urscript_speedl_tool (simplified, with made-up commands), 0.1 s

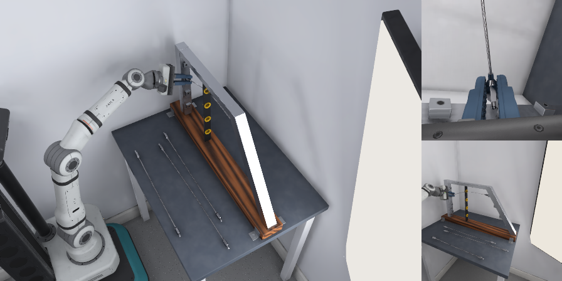R -93 1044 1172, 87 33 37, -14 88 -46, 12. Base. Camera 1322, 0 77 64, 100 1 0

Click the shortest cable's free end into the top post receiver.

speedl(in_tool([0.056, -0.054, -0.010, 0.08, -0.06, 0.24]), a=5)
rq_move(254)
set_base([0.000, 0.000, 0.00])
